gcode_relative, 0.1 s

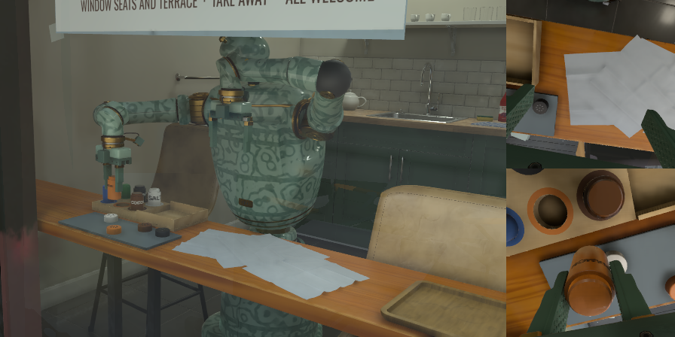R 528 -217 102, 0 0 -100, 0 100 0, 39. L 394 120 254, 0 0 -100, 0 100 0, 110. Base. Camera 1525 1072 474, -78 -60 -19, -61 79 4

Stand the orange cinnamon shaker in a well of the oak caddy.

T1 G91 G1 X-8.0 Y-9.3 Z-1.0 A0.0 B0.0 C0.0 S29.1
